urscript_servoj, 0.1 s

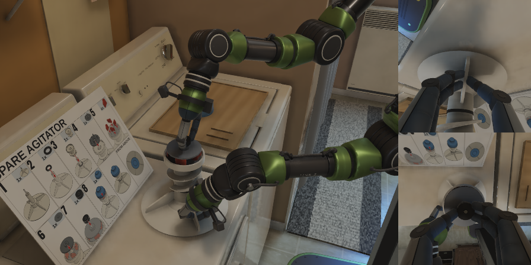R joints -45 44 61 19 -73 131, 571 278 224, 18 -7 -98, -2 -100 7, 22, tips 0 -20 145, 12 21 147, -12 18 146. L joints 25 -3 96 15 -47 -162, 527 339 40, 28 -36 -89, 78 62 0, 0, tips 0 10 145, 12 -7 146, -12 -8 146. Torso joints 812. Base. Camera 341 1038 776, 21 -80 -56, -97 -26 1
servoj([-0.7788, 0.7690, 1.0657, 0.3345, -1.2736, 2.2907]) # right
rq_move(211) # right
set_thumb([0.000, -0.020, 0.145]) # right
set_index([0.012, 0.021, 0.147]) # right
set_middle([-0.012, 0.018, 0.146]) # right
servoj([0.4366, -0.0590, 1.6731, 0.2585, -0.8269, -2.8285]) # left
rq_move(254) # left
set_thumb([0.000, 0.010, 0.145]) # left
set_index([0.012, -0.007, 0.146]) # left
set_middle([-0.012, -0.008, 0.146]) # left
set_torso([0.812])
set_base([0.000, 0.000, 0.0000])

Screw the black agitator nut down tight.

servoj([-0.7786, 0.7686, 1.0680, 0.3299, -1.2720, 2.2969]) # right
rq_move(207) # right
set_thumb([0.000, -0.021, 0.145]) # right
set_index([0.012, 0.023, 0.147]) # right
set_middle([-0.012, 0.020, 0.146]) # right
servoj([0.4362, -0.0595, 1.6770, 0.2556, -0.8295, -2.8236]) # left
rq_move(250) # left
set_thumb([0.000, 0.012, 0.145]) # left
set_index([0.012, -0.009, 0.146]) # left
set_middle([-0.012, -0.010, 0.146]) # left
set_base([0.000, 0.000, 0.0001])
